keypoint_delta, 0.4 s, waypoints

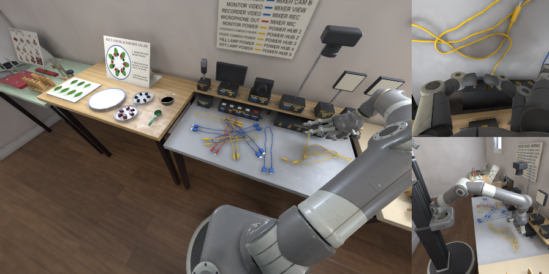R 664 628 493, -17 98 10, -94 -19 27, 12, tips 0 -19 158, 30 125 157, 0 17 160, -30 125 157. Base. Head 16 52. Camera 701, 0 79 62, 100 0 0

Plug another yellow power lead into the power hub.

R479499485505500502524502519t500500500i500499500m500500500r500500500 B500500500 E500500
